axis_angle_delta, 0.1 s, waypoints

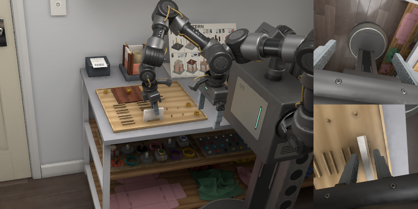R 389 -318 60, -26 -1 -97, -1 100 0, 30. L 370 112 307, 0 0 -100, 0 -100 0, 110. Base. Camera 933 1040 982, -32 -79 -52, -94 33 8

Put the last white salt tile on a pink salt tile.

right position: 0.0 0.0 0.0; rotation: 0.67 0.22 -0.71 0.3; gripper: 0.0
left position: 0.0 0.0 0.0
base: 0.1 0.0 0.0
